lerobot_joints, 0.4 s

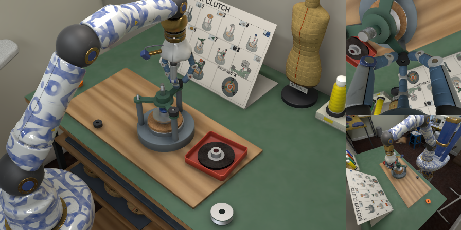R joints 12 32 19 74 -10 75 -27, 589 2 958, 1 1 -100, 83 56 1, 24, tips 0 -20 146, 17 9 147, -17 10 146. Torso joints 427. Base. Camera -227 -881 1872, 50 56 -66, 71 -70 -5
{"j1.pos": 11.7, "j2.pos": 32.1, "j3.pos": 18.6, "j4.pos": 73.6, "j5.pos": -9.8, "j6.pos": 75.5, "j7.pos": -27.4, "grip.pos": 17, "thumb_x.pos": 0.0, "thumb_y.pos": -20.3, "thumb_z.pos": 145.9, "index_x.pos": 16.9, "index_y.pos": 9.4, "index_z.pos": 146.5, "middle_x.pos": -17.2, "middle_y.pos": 9.7, "middle_z.pos": 146.3, "t1.pos": 427.0, "forward.pos": 0.0, "left.pos": 0.0, "turn_left.pos": 0.0}

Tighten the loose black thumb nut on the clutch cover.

{"j1.pos": 6.6, "j2.pos": 31.4, "j3.pos": 10.3, "j4.pos": 73.6, "j5.pos": -5.1, "j6.pos": 75.2, "j7.pos": 20.4, "grip.pos": 6, "thumb_x.pos": 0.0, "thumb_y.pos": -11.9, "thumb_z.pos": 142.6, "index_x.pos": 3.9, "index_y.pos": 3.1, "index_z.pos": 140.2, "middle_x.pos": -5.6, "middle_y.pos": 2.8, "middle_z.pos": 140.8, "t1.pos": 427.0, "forward.pos": -0.2, "left.pos": 0.1, "turn_left.pos": 0.0}
